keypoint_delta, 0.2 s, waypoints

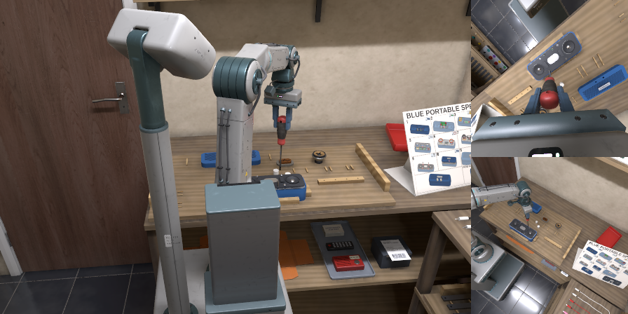R 140 541 1169, 1 100 0, -88 1 47, 31. Base. Camera 820, -1 49 87, 100 2 0

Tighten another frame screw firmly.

R482496483477500526527499480
